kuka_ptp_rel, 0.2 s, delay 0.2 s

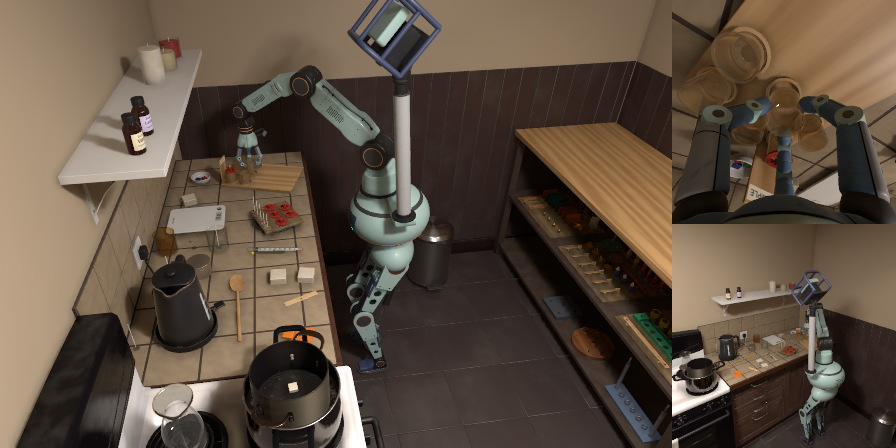R joints 31 42 78 3 57 -126, 511 -305 989, 0 0 -100, -6 100 0, 38, tips 0 -26 147, 24 15 147, -23 14 146. Torso joints 315. Base. Camera 328 1704 2034, -8 -81 -57, -99 11 -2

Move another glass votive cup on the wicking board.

PTP_REL {A1 0.15, A2 0.17, A3 0.26, A4 0.03, A5 -0.43, A6 -0.18}
GRIP(22.6)
